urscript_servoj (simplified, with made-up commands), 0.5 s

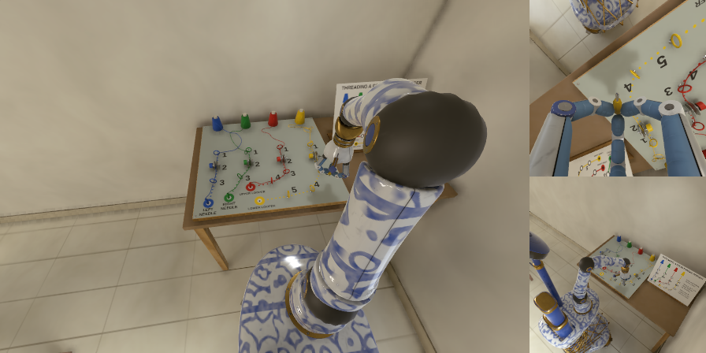R joints 19 10 -2 113 0 55 -49, 429 -142 897, 4 -2 -100, 88 47 2, 9, tips 0 -13 132, 11 6 132, -9 6 131. Torso joints 408. Base. Head -6 51. Camera 15 142 1426, 62 -7 -78, -11 -99 0
servoj([0.3242, 0.1747, -0.0433, 1.9723, -0.0002, 0.9538, -0.8506])
rq_move(239)
set_thumb([0.000, -0.013, 0.132])
set_index([0.011, 0.006, 0.132])
set_middle([-0.009, 0.006, 0.131])
set_torso([0.408])
set_base([0.000, 0.000, 0.0000])
set_head([-0.1133, 0.8974])

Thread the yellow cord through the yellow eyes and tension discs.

servoj([0.3716, 0.1381, -0.0316, 1.9276, 0.0023, 1.1054, -1.1513])
rq_move(243)
set_thumb([0.000, -0.012, 0.131])
set_index([0.010, 0.004, 0.131])
set_base([0.000, 0.000, 0.0001])
set_head([-0.1115, 0.8973])
